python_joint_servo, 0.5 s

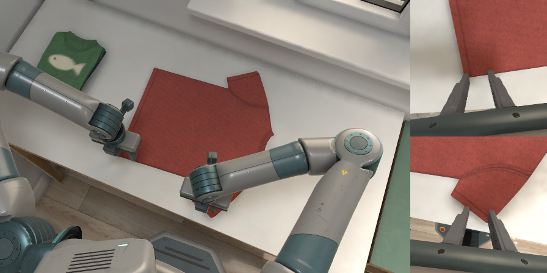R joints 85 19 -105 141 -106 84 -57, 330 -53 32, 0 0 -100, 1 -100 0, 40. L joints 102 48 -124 140 75 -68 94, 396 228 34, 0 -1 -100, 1 -100 1, 40. Torso joints 670. Base. Camera 125 -116 1163, 34 11 -94, 33 -95 0
right.servo_j([1.479, 0.333, -1.831, 2.457, -1.858, 1.458, -1.003])
right.gripper.move(0.040)
left.servo_j([1.773, 0.832, -2.168, 2.444, 1.301, -1.178, 1.638])
left.gripper.move(0.040)
torso.move(0.670)
base.move(0.000, 0.000, 0.000)

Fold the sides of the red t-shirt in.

right.servo_j([1.469, 0.335, -1.847, 2.448, -1.878, 1.451, -1.011])
left.servo_j([1.751, 0.820, -2.173, 2.428, 1.283, -1.177, 1.650])
base.move(0.000, 0.000, 0.001)
